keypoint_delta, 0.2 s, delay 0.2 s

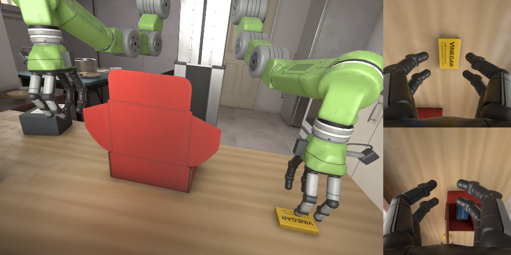R -299 179 459, 10 99 -5, 20 3 98, 34, tips 19 -25 146, 18 25 146, -18 25 147, -18 -25 146. L 266 286 325, -1 100 0, -20 0 -98, 64, tips 19 39 147, 18 -40 146, -18 -40 146, -18 39 146. Base. Camera 1103, 3 40 92, 100 -9 0

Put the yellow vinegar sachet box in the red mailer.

R500500500499500495501501504t500500500i500500500m500500500r500500500 L499552498503499502499501493t500500500i500500500m500500500r500500500 B500500500
